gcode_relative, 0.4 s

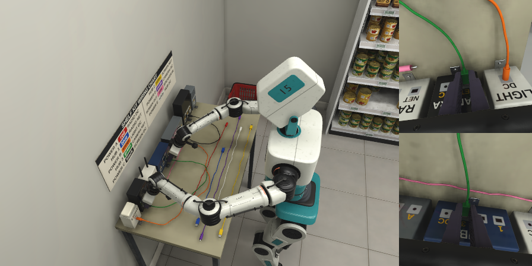R 675 8 50, 42 0 -91, 0 100 0, 14. L 674 314 50, 36 0 -93, 0 100 0, 14. Base. Camera 82 1013 1431, 26 -64 -72, -95 -31 -6

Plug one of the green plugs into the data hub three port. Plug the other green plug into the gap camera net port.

T1 G91 G1 X13.0 Y0.7 Z-1.0 A0.0 B0.0 C0.0 S0.1
T2 G91 G1 X13.0 Y0.7 Z-0.8 A0.0 B0.0 C0.0 S0.1
M100 (base) -0.3 0.0 0.0
